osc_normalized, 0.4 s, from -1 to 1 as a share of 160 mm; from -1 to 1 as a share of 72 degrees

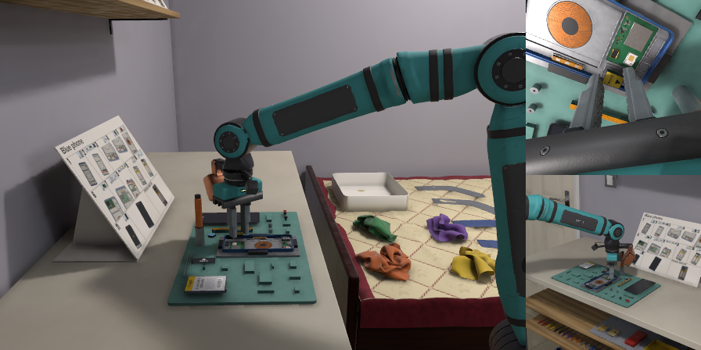R 681 -165 841, 0 0 -100, 74 68 0, 23. Base. Camera 538 821 1274, 8 -95 -29, -100 -8 -1

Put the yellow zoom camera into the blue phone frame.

[0.001, 0.001, -0.019, 0.000, 0.000, 0.000, 0.31, 0.000, 0.000, 0.000]
